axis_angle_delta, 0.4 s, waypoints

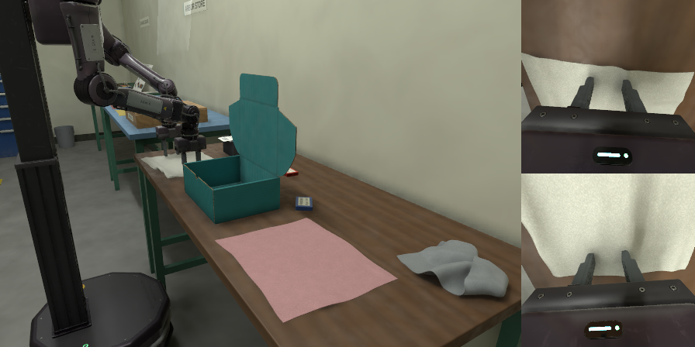R 389 -74 18, -1 0 -100, 100 4 -1, 42. L 380 176 19, 0 0 -100, 100 4 0, 45. Base. Camera -10 -1341 446, 46 83 -33, 87 -49 0

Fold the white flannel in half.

right position: 0.0 0.0 -0.7
left position: 0.0 0.0 -0.6; rotation: -0.40 -0.02 0.92 0.2; gripper: 4.5
base: 0.0 0.0 0.0
